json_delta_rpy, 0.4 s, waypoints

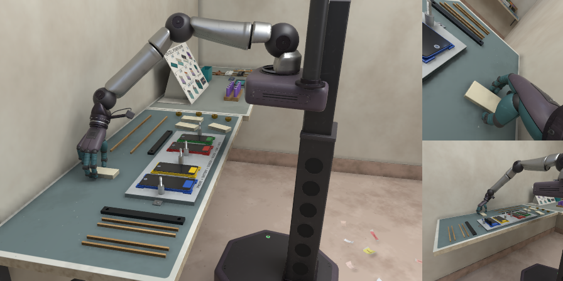R 562 397 18, 0 0 -100, -12 99 0, 55, tips 15 12 124, 23 82 125, 7 82 125, -10 40 66, -22 39 60. Base. Camera -136 1280 573, 30 -87 -39, -94 -33 1

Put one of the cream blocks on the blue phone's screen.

{"arm": {"position": {"x": 0.1, "y": -0.5, "z": -1.8}, "grip": 0.47, "thumb": {"thumb_x": 0.0, "thumb_y": 6.0, "thumb_z": 0.0}, "index": {"index_x": 0.0, "index_y": -5.0, "index_z": 0.0}, "middle": {"middle_x": 0.0, "middle_y": -5.0, "middle_z": 0.0}, "ring": {"ring_x": 0.2, "ring_y": 0.0, "ring_z": 0.1}, "little": {"little_x": 0.7, "little_y": 0.1, "little_z": -0.5}}, "base": {"forward": 0.0, "left": -0.1, "turn_left": 0.0}}
